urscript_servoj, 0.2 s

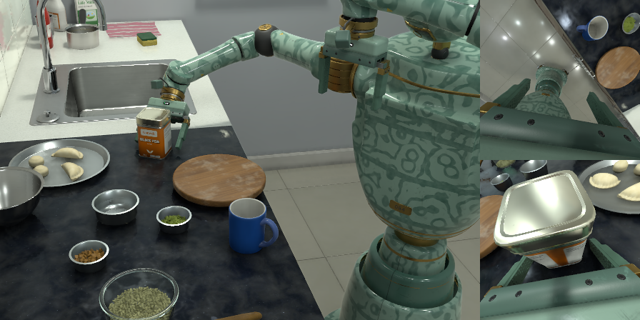R joints 97 107 -103 86 156 -54 -58, 417 -610 25, 70 32 -65, 42 -91 0, 110. L joints 146 1 -95 73 -89 124 -150, 410 -45 322, 0 0 -100, 0 -100 0, 110. Torso joints 258. Camera 1326 455 736, -67 -56 -48, -65 76 2
servoj([1.6982, 1.8681, -1.7932, 1.5073, 2.7165, -0.9356, -1.0188]) # right
rq_move(0) # right
servoj([2.5558, 0.0170, -1.6530, 1.2665, -1.5479, 2.1657, -2.6126]) # left
rq_move(0) # left
set_torso([0.258])

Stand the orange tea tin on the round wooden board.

servoj([1.6985, 1.8695, -1.7955, 1.5080, 2.7178, -0.9350, -1.0212]) # right
rq_move(93) # right
